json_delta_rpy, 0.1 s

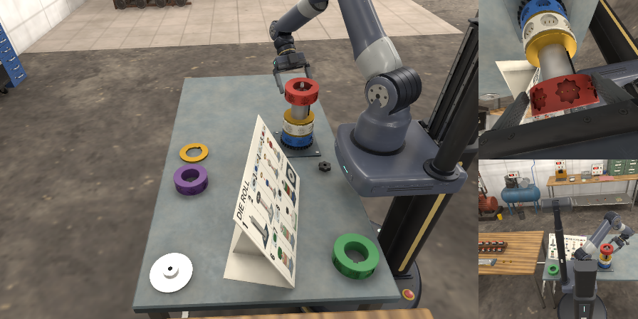R 269 -286 240, -21 68 -71, -96 -27 3, 107. Base. Camera 495 778 815, 0 -76 -65, -100 3 -4

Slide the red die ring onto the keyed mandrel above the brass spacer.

{"arm": {"position": {"x": -0.5, "y": -0.6, "z": -0.3}, "rotation": {"roll": 0.1, "pitch": -0.6, "yaw": -0.5}, "grip": 0.91}}
